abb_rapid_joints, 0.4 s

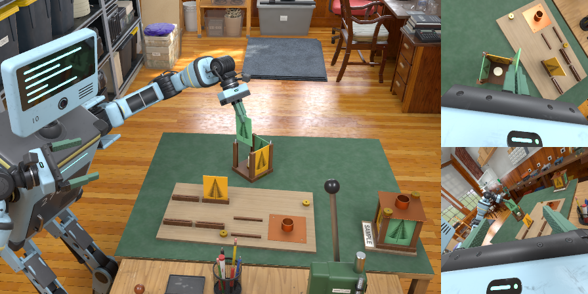R joints 96 50 -13 134 -88 60 42, 406 -139 415, 48 87 -7, 81 -47 -35, 110. L joints 136 71 -78 83 -81 84 -10, 577 479 258, 52 -23 -82, -41 -91 0, 2. Torso joints 371. Base. Camera 1130 -783 1028, -39 75 -54, 89 45 -2
T_ROB_R: MoveAbsJ [96.0,49.7,-13.2,133.7,-88.1,60.3,42.1], vmax, fine, tool0;
T_ROB_R: g_MoveTo 110.0;
T_ROB_L: MoveAbsJ [135.8,71.2,-77.9,82.7,-81.3,84.0,-10.5], vmax, fine, tool0;
T_ROB_L: g_MoveTo 2.1;
Set_torso [371.0];
Set_base [0.0,0.0,0.0];

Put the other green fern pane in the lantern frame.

T_ROB_L: MoveAbsJ [134.0,72.5,-78.1,84.6,-81.3,81.9,-10.3], vmax, fine, tool0;
T_ROB_L: g_MoveTo 0.1;
Set_base [0.1,0.1,0.0];
